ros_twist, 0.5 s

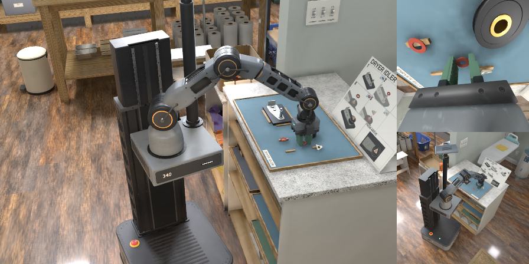R 296 491 30, 0 0 -100, 21 98 0, 25. Base. Camera 1506 -466 1076, -77 32 -55, 41 91 -4

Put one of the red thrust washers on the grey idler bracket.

twist: {linear: {x: -0.184, y: 0.018, z: 0.108}, angular: {x: 0.01, y: -0.01, z: -0.39}}
gripper: {position: 0.000}
cmd_vel: {linear: {x: 0.000, y: 0.000}, angular: {z: 0.000}}
